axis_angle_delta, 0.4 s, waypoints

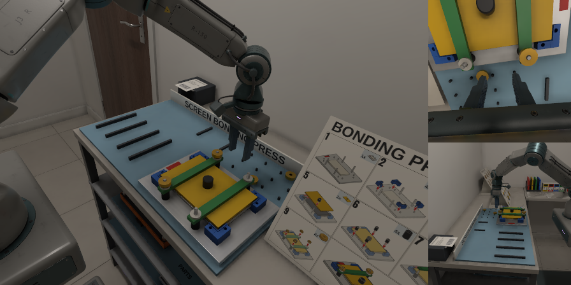R 574 -150 924, 0 1 -100, 9 100 0, 40. Base. Camera 121 -455 1323, 62 54 -58, 69 -72 7

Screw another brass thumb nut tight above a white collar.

position: 2.0 -4.2 -4.6; rotation: 0.00 -0.02 1.00 36.4
base: 0.0 0.0 0.0
